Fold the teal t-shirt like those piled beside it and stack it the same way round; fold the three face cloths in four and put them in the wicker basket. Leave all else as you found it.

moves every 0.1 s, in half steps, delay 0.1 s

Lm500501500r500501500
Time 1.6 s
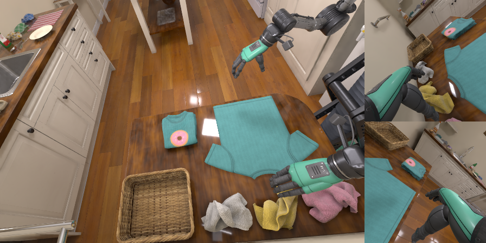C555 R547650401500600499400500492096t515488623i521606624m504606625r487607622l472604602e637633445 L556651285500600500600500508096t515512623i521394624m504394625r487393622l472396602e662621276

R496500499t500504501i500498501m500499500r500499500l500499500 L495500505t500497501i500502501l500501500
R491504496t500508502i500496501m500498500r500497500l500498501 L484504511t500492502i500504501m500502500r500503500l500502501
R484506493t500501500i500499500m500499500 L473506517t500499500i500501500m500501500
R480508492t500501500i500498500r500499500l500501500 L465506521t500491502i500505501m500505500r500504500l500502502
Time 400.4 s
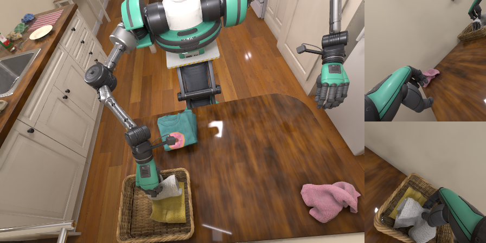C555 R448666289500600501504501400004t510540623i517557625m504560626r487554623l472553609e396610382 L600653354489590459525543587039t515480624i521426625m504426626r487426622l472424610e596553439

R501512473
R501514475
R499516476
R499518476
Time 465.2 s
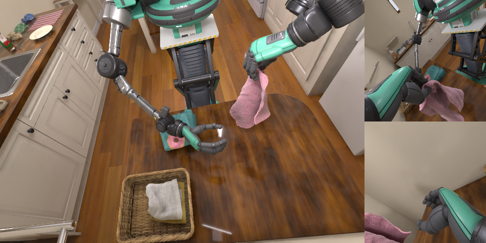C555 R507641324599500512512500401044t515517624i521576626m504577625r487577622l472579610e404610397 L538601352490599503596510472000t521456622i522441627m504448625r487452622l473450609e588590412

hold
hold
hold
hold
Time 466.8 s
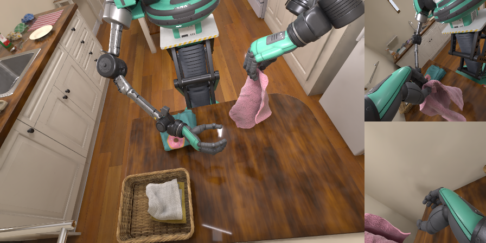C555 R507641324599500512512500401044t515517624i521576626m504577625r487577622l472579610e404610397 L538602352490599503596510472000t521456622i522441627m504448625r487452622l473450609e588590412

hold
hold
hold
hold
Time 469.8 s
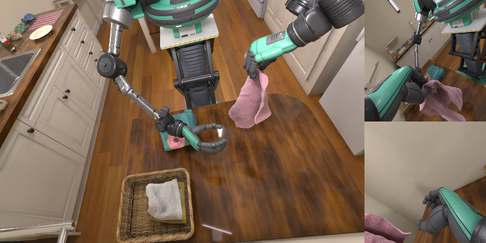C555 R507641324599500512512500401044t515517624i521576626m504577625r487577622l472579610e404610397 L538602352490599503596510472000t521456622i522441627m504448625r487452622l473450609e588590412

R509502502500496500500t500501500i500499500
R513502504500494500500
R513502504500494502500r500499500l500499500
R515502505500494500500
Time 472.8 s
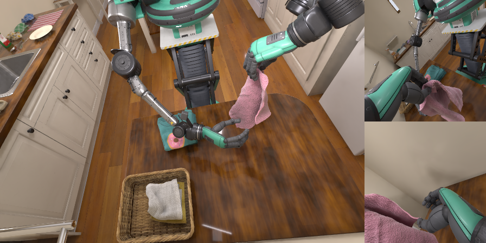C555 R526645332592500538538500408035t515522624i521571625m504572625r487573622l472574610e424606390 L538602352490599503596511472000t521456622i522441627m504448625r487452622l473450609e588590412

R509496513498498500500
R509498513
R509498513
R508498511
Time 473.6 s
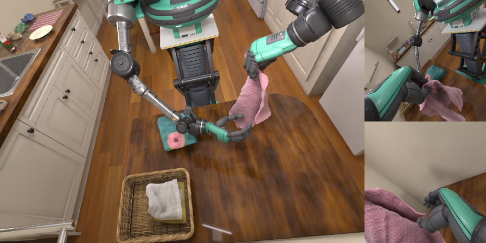C555 R529644336592500539539500408034t515522624i521571625m504571625r488572622l472574610e422606391 L538602352490599503596510472000t521456622i522441627m504448625r487452622l473450609e588590412

R503498504
hold
hold
hold
R504500501t500501500i500499500
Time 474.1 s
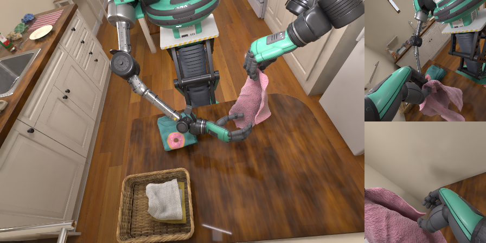C555 R529644337592500540540500408034t515522624i521571625m504571625r488571622l472574610e422607391 L538602352490599503596510472000t521456622i522441627m504448625r487452622l473450609e588590412

R507500503r500499500l500499500
R511500502t500505499i500497499m500499499
R513500502502500500500t500502500i500498500m500498500r500498500
R513500504t500504500i500498500m500499500r500499500l500499500
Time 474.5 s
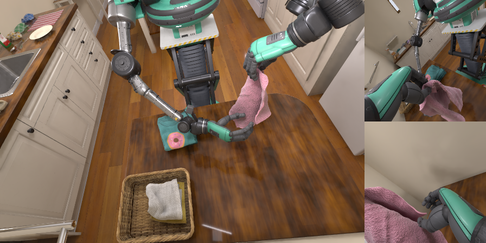C555 R531644337592500540540500408030t515525624i521569625m504570625r488570622l472573610e423607391 L538602352490599503596510472000t521456622i522441627m504448625r487452622l473450609e588590412

R513502504t500500501m500499500r500498500l500498500
R515502501t500503500i500499500r500499500
R517500503t500507498i500496499m500497499r500499500l500498500
R517500505t500502499i500499500m499500500r500499500
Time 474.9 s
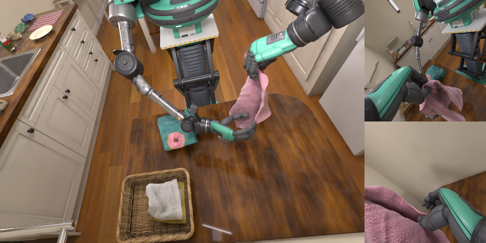C555 R534644337592500540540500408027t515527625i521568625m504569625r488569622l472571610e426607391 L538602352490599503596510472000t521456622i522441627m504448625r487452622l473450609e588590412

R513502504t500499500i500499500m500499500l500498500
R511502504t500500501m500501500r500499500
R513500504t500505499i500498499m500499500r500499500
R511498504t500499500i500501500m500501500
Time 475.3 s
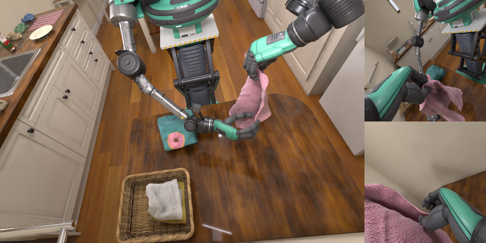C555 R537645338592500540540500408024t515529624i521566625m504568625r488568622l472569610e428608391 L538602352490599503596510472000t521456622i522441627m504448625r487452622l473450609e588590412

R509498502i500500501m500498500
Ri500501501m500498501
hold
hold
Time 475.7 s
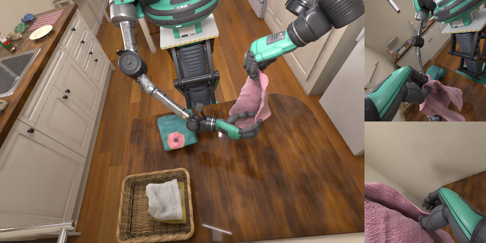C555 R539645339592500540540500408024t515528624i521567626m504567625r488567622l472569610e430608391 L538602352490599503596511472000t521456622i522441627m504448625r487452622l473450609e588590412

hold
Ri500499499m500499499r500497500l500497500
R498500502t500505499i500496499m500498499
Rt500501500i500498500m500498500r500498500
Rt500504499i500499500m500499500
Rt501511497i500495499m500497499
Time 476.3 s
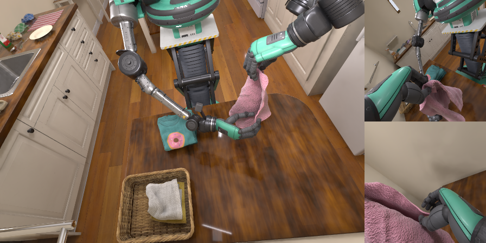C555 R538645339592500540540500408019t515530624i521564625m504565625r488564622l472566610e429608391 L538602352490599503596511472000t521456622i522441627m504448625r487452622l473450609e588590412

Rt500500501i500499500m500499500
Rt500505499i500496499m500498499r500498500l500498500
Rt499495502i500501501m500500501
R500498502t500502500i500499500r500498500
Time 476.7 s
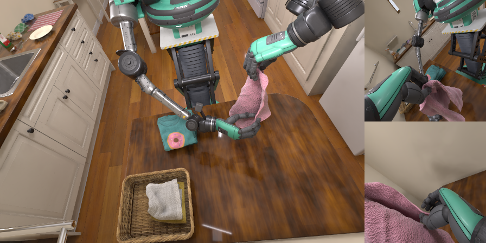C555 R538645339592500540540500408014t515534623i521561625m504563625r488564622l472566610e429608391 L538602352490599503596510472000t521456622i522441627m504448625r487452622l473450609e588590412

Rt501511497i500495499m500497500
Rt500501500i500499500m500499500
Rt501506498i500496499m500497499r500497500l500498500
Rt499494502i500503501m500501500r500496500l500496500
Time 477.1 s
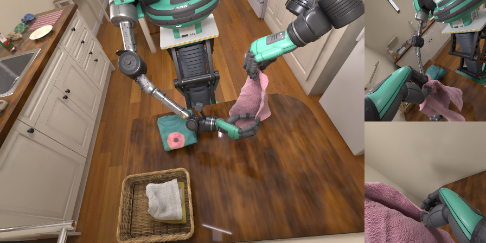C555 R539645339592500540540500408004t516540622i521558624m504561625r488562622l472564610e429608391 L538602352490599503596510472000t521456622i522441627m504448625r487452622l473450609e588590412

R498500502t500504499i500498499m500498499r500495500l500494500
Rt501512496i499494498m500496499r500496500
Rt502517493i499491497m500495498
Rt502513495m500496499
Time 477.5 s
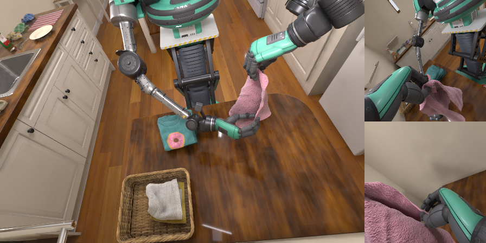C555 R538645339592500540540500408002t516541622i521557624m504559624r488557622l472559610e429608391 L538602352490599503596511472000t521456622i522441627m504448625r487452622l473450609e588590412

Rt503519491i500489496m500495498r500499500l501499500
Ri500488495r500499500
R498500502t503524488i499484494m501493498r500498500l500498500
Rt503524487i499483493
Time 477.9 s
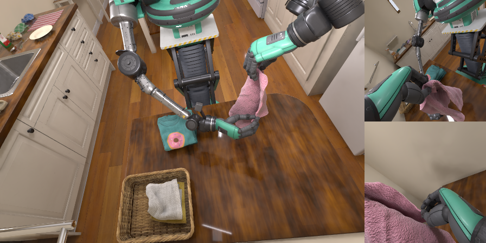C555 R538645339592500540540500408000t516545621i521558624m504556623r488556622l473558610e429608391 L538602352490599503596511472000t521456622i522441627m504448625r487452622l473450609e588590412

Rt503525486i499482492m501493497r500498500
R500498502t504525486i499480492m500492497r500498500l500498500
hold
hold
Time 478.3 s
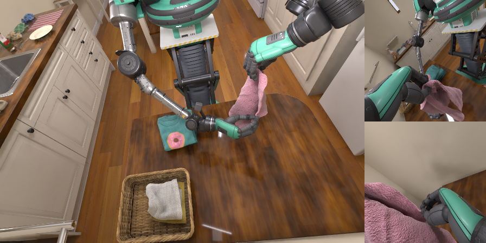C555 R538645340592500540540500408000t516548620i523555624m505555624r488554622l472556610e428608391 L538602352490599503596510472000t521456622i522441627m504448625r487452622l473450609e588590412

Rt504524486m500491496r500498500l501498500
Ri497483492
Rt504525486
hold
Ri499482492
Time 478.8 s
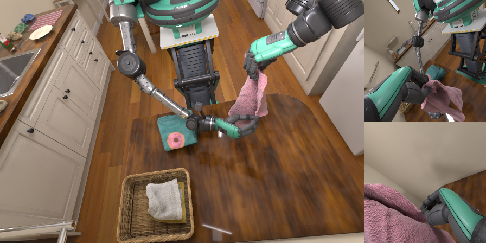C555 R538645340592500540540500408000t515548620i521555624m503554624r488551622l473553610e428608391 L538602352490599503596510472000t521456622i522441627m504448625r487452622l473450609e588590412

Rr500499500
Ri499481492l500499500
Rt505525485m502491496
hold
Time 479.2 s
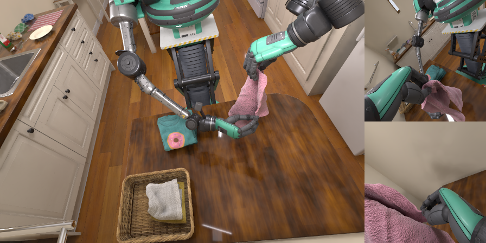C555 R538645340592500540540500408000t515548621i522554625m503554624r488551622l473553610e428608391 L538602352490599503596511472000t521456622i522441627m504448625r487452622l473450609e588590412

Rt504526485m502490496r500499500
Ri494486493
R500500500t503519490i494490495m500493497r500501500l500501500
Rt500504499i495498499m500498499r500505500l499504500
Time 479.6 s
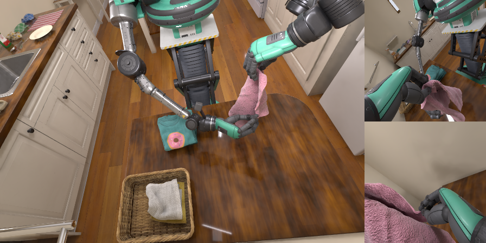C555 R538645340592500540540500408000t516548621i526551624m505554625r488550622l473552610e428608391 L538602352490599503596510472000t521456622i522441627m504448625r487452622l473450609e588590412

R500502500t499489503i496506501m500504500r500508500l500509500
R500502498t501488503i499505501m500503500l499507500
Rt501481503i499509500m500507500r500508500l499508500
R500500498500502500500t500486503i499505501m500503500r500503500l500502500
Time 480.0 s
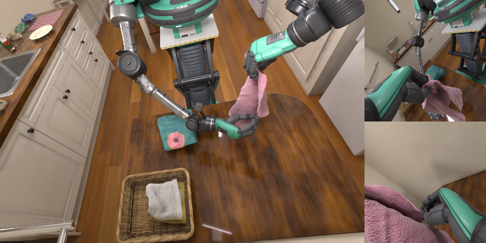C555 R538645340592500540540500408002t515540623i521556625m504558625r488557622l472560610e429608391 L538602352490599503596510472000t521456622i522441627m504448625r487452622l473450609e588590412

R502502500t500490501i499510500m501508500r500507500l501506500
Rt500499500m501504500r500503500l501503500
R500502500t500498499i499510499m501508499r500506500l500507500
Ri499508500
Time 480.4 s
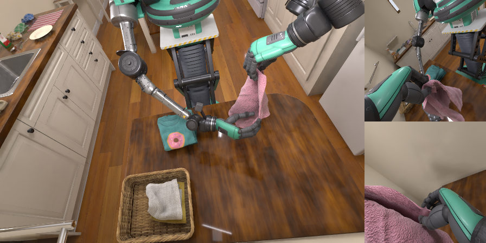C555 R539645339592500539539500408021t515529625i521565625m504566626r488563622l473565610e429609392 L538602352490599503596510472000t521456622i522441627m504448625r487452622l473450609e588590412

hold
R500500500
Ri499502501m500498500
Ri499501501m500496500
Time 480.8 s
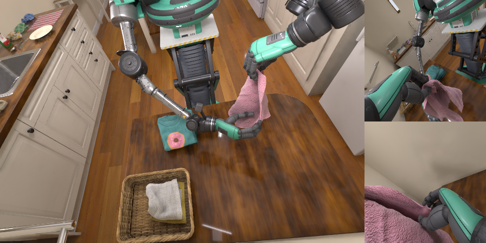C555 R538646339592500539539500408028t515528624i521570625m504572625r488566622l472569610e430609392 L538602352490599503596511472000t521456622i522441627m504448625r487452622l473450609e588590412

Ri499500501m500495500
Ri500499500m501495499
Ri500499501m501495499
Rm501495499
Rm501495499
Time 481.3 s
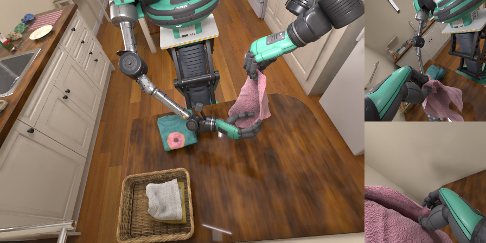C555 R538646339592500539539500408026t515528624i521568625m504569626r488566622l472569610e430609392 L538602352490599503596511472000t521456622i522441627m504448625r487452622l473450609e588590412

Ri499501500
Rt500499500r500501500
R497500496
R495498493i500503500
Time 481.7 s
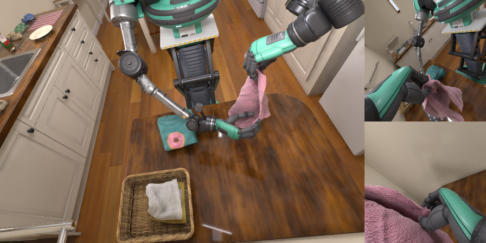C555 R538646339592500539539500408023t515527624i521565625m504566625r488567622l472569610e430609392 L538602352490599503596511472000t521456622i522441627m504448625r487452622l473450609e588590412

R493498493
R493500493i500504500m500498499
R493500493m500499499
R493498493t500499500i499505501r500501500l500501500
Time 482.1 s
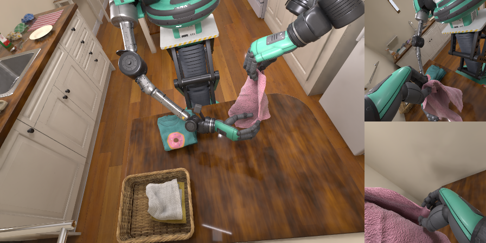C555 R537646338592500539539500408024t515527624i521566625m504566625r488567622l472569610e430608391 L538602352490599503596511472000t521456622i522441627m504448625r487452622l473450609e588590412

R493498493
R492498491m501499499
R492500491
R493500493i500503500m501500499
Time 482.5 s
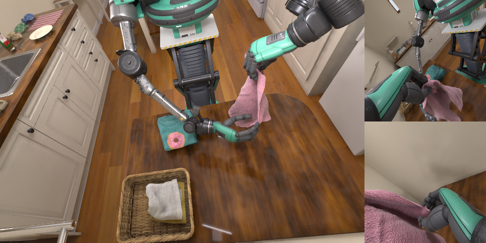C555 R536645336592500539539500408027t515526624i521568626m504567625r488568622l472570610e430608391 L538602352490599503596511472000t521456622i522441627m504447625r487452622l473450609e588590412

R495500493m500499500
R493498493t500499500i500503500m500499500r500501500l501501500
R493498493m500499500
R493500493i499503501
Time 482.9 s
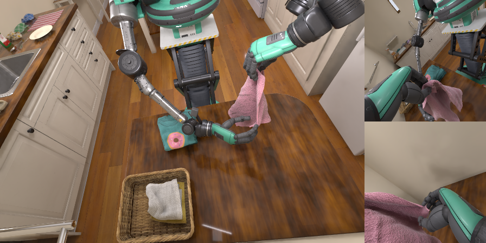C555 R534645335592500539539500408028t515526624i521569625m504568625r488568622l472570610e430607391 L538602352490599503596511472000t521456622i522441627m504447625r487452622l473450609e588590412

R492500491498500502500
R495498493m501500500
R497498494500500500500i499501500
Ri500499499m500501500
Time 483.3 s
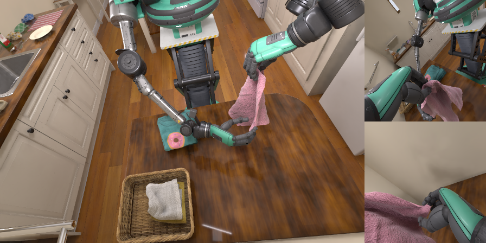C555 R533645333592501539539500408030t515525624i521572626m504568625r488569622l473571610e430606390 L538602352490599503596511472000t521456622i522441627m504448625r487452622l473450609e588590412

hold
Ri500498499
Ri500498500
hold
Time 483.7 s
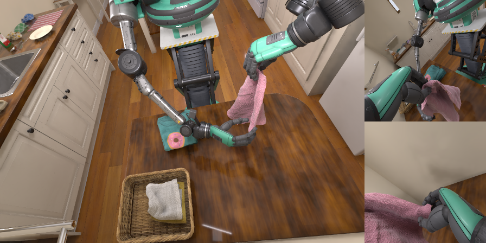C555 R533645333592501539539500408029t515525624i521571625m504568625r488569622l473571610e430606390 L538602352490599503596511472000t521456622i522441627m504448625r487452622l473450609e588590412

Ri500498500
Rm500501501
hold
hold
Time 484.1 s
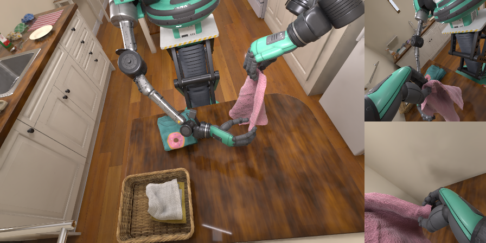C555 R533645333592500539539500408029t515525624i521569625m504569625r488569622l473571610e430606390 L538602352490599503596511472000t521456622i522441627m504448625r487452622l473450609e588590412

hold
hold
hold
hold
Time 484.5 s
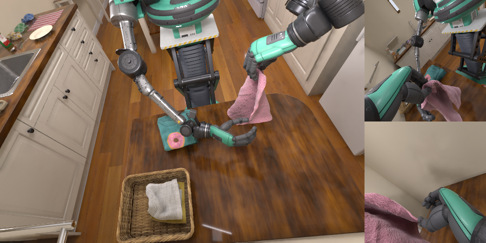C555 R533645333592500539539500408029t515525624i521569625m504569626r488569622l473571610e430606390 L538602352490599503596511472000t521456622i522441627m504448625r487452622l473450609e588590412

hold
hold
hold
hold
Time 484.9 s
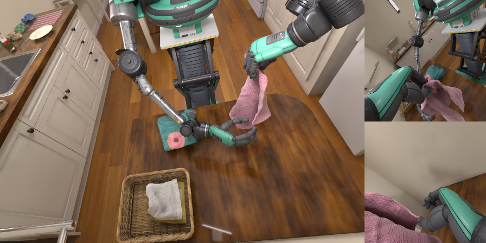C555 R533645333592500539539500408029t515525624i521569625m504569626r488569622l473571610e430606390 L538602352490599503596510472000t521456622i522441627m504448625r487452622l473450609e588590412

hold
hold
hold
hold
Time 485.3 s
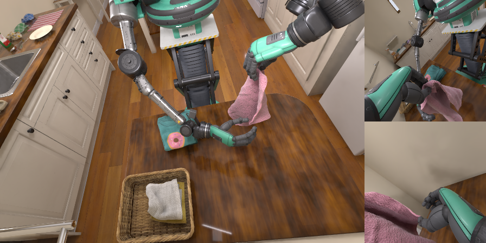C555 R533645333592500539539500408029t515525624i521569625m504569626r488569622l473571610e430606390 L538602352490599503596510472000t521456622i522441627m504448625r487452622l473450609e588590412

hold
hold
hold
hold
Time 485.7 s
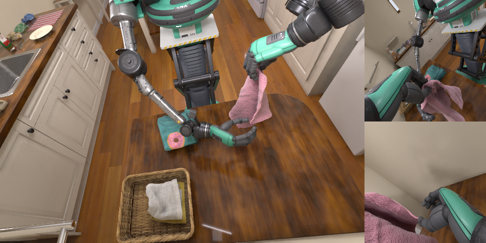C555 R533645333592500539539500408029t515525624i521569625m504569626r488569622l473571610e430606390 L538602352490599503596510472000t521456622i522441627m504448625r487452622l473450609e588590412

hold
hold
hold
hold
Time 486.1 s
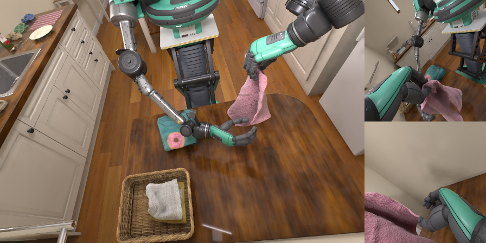C555 R533645333592500539539500408029t515525624i521569625m504569626r488569622l473571610e430606390 L538602352490599503596510472000t521456622i522441627m504448625r487452622l473450609e588590412

hold
hold
hold
hold
